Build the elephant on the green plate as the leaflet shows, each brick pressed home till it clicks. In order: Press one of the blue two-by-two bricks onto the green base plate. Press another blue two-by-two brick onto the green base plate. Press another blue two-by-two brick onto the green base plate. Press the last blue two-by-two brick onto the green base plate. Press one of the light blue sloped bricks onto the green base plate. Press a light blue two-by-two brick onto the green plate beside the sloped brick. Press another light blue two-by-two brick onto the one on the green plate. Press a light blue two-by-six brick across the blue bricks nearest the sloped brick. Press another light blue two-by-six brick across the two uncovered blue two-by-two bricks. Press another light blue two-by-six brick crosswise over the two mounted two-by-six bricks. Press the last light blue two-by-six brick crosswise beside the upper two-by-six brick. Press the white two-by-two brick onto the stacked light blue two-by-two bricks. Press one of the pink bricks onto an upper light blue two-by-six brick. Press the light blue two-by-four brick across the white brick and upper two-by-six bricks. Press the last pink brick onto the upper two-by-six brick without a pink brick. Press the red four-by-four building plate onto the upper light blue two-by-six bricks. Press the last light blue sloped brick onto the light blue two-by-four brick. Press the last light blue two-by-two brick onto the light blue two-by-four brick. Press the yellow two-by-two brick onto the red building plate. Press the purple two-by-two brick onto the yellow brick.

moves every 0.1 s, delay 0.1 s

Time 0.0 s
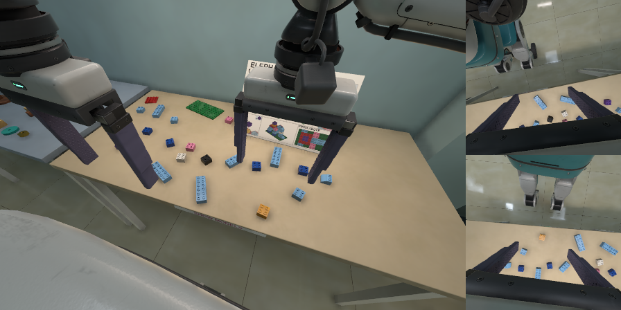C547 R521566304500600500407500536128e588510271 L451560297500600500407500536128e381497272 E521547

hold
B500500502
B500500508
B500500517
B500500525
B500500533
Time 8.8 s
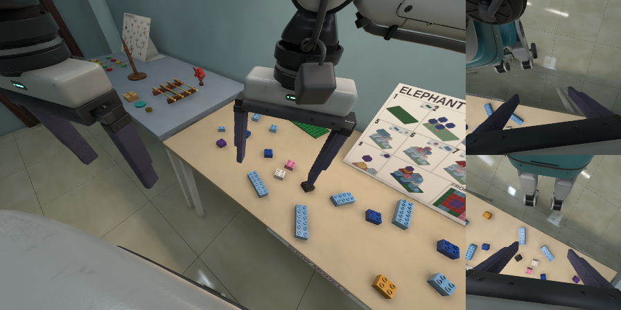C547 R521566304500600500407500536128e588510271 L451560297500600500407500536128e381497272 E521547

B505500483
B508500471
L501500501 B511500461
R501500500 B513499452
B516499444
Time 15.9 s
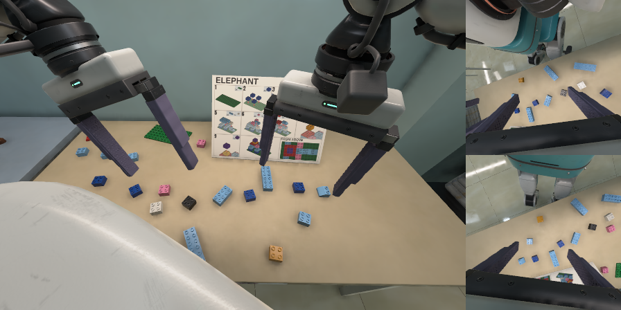C547 R532567301500600500413500549128e592510257 L468561300531593482407534514128e382534299 E530547

L502500499501500505500e508489508
L501499500502500506500
L499498501503499507500e509482507
L498499502503498507500
L497498502503498506500e506483503
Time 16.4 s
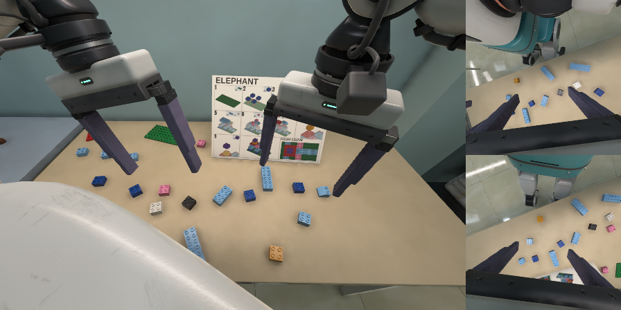C547 R532567301500600500413500549128e592510257 L469561300522596485404524515128e386528305 E530547

L496499502503498506500
L496498503503497506500e503486501
L495498504503497506500e503486500
L495498504504497505500e502485497
L495498503503496505500e500487497
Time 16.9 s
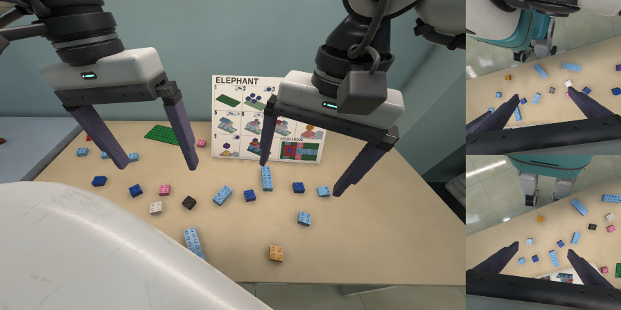C547 R532567301500600500413500549128e593510257 L466560301510599492401511510128e389518305 E530547

L495498503503496504500e501488496
L494498504503497504500e501489496
L494498503503497504500e500490496
L495498503502497503500e500491496
L496498503502497503500e500493497
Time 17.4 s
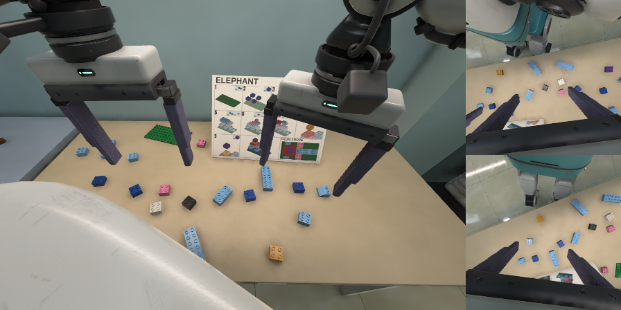C547 R532567301500600500413500549128e593510257 L464559303503600497400504504128e389514304 E530547

L496498502502497502500e500495497
L497499501501498502500e499496498
L498499501501499501500e500496498
L499499501501499501500e500496498
L499500501
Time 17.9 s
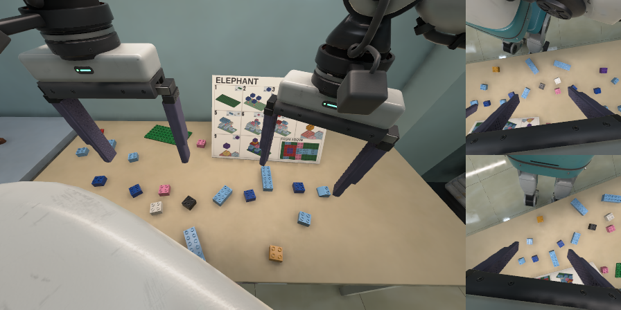C547 R532567301500600500413500549128e593510257 L462558304500600500400500501128e389511302 E530547

hold
hold
hold
R505501496 L506503501
R511502491 L514508503e510496510
R518502486 L524513506e518493517
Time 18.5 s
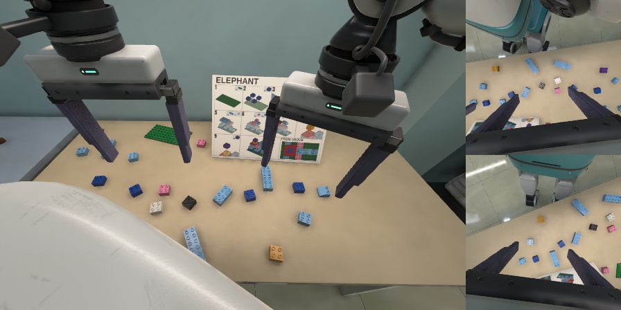C547 R534567299500600500413500549128e594510257 L464559304500600500400500500128e390509302 E530547

R524503482500500500460 L531517508e525488519
R531504477500500500460 L538521509e532482519
R535505473500500500460 L543524510e538480519
R534504472499500500460 L545525511500499499500e542482519
R532504474499500500476 L545525511
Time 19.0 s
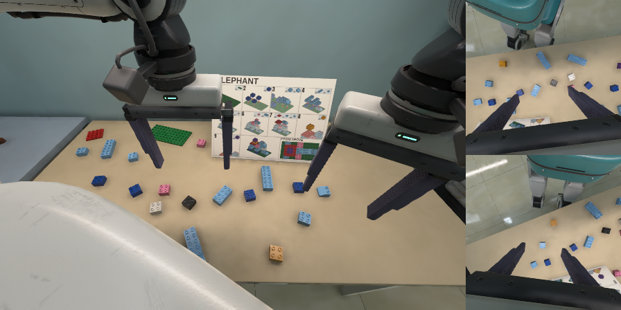C547 R551569286500600501413499549088e610513242 L485571310499600500400499500128e411500315 E530547

R527504478 L544525512
R522503482 L545525512500500499460
R516502488 L545524512500500499460
R511502492 L545524513501500499460e548502511
R505501496 L545524513501500499460e547504508
